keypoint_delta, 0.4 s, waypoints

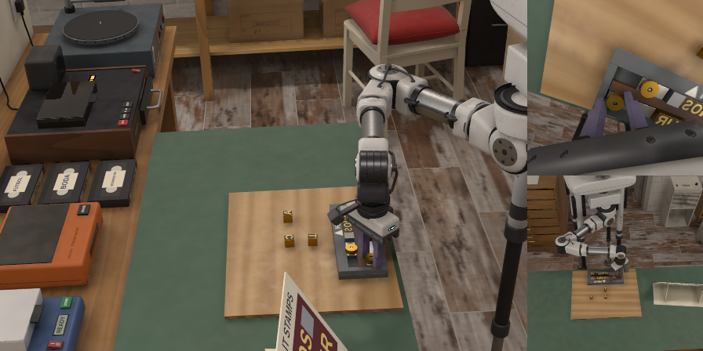R 167 1104 1358, 0 100 1, -60 -1 80, 29. Base. Camera 1150, -3 55 84, 100 5 0

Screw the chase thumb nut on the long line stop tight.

R500499501520500542480500455 B500500500
